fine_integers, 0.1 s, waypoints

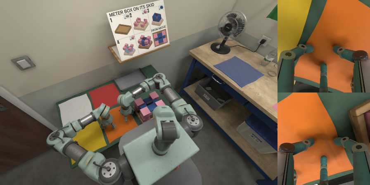R 410 -4 16, 0 0 -100, -86 -51 0, 53, tips 0 -34 147, 31 18 147, -30 18 147. L 409 149 16, 0 1 -100, 87 -50 0, 53, tips 0 33 147, 31 -18 147, -30 -17 147. Base. Camera -52 143 993, 51 -29 -81, -49 -87 0
41045,-416,1583,-27217,15605,-32,5333,0,-3355,14679,3075,1797,14683,-3005,1763,14700,40912,14875,1558,-27164,-15691,-69,5294,0,3313,14684,3133,-1776,14688,-2952,-1741,14675,0,0,0

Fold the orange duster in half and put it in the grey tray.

41043,-535,1302,-27293,15662,12,5060,0,-3405,14684,2938,1629,14679,-2819,1600,14601,40888,14947,1240,-27169,-15848,29,5588,0,3423,14702,3165,-1752,14792,-3344,-1810,14781,-13,13,0
